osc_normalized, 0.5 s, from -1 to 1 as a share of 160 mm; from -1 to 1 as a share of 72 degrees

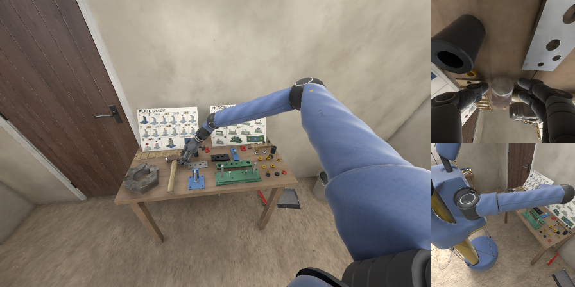R 867 24 831, 8 62 -78, -99 13 0, 60, tips 0 -41 176, 15 39 178, -15 43 178. Base. Head -14 38. Camera 142 -26 1499, 76 -19 -62, -24 -97 0

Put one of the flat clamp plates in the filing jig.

[-0.082, -0.109, 0.278, -0.049, -0.010, 0.057, 0.23, 0.000, 0.000, 0.000, 0.000, 0.000, 0.000, 0.000, -0.015, 0.000, 0.000, 0.002, 0.001, 0.000, 0.000]
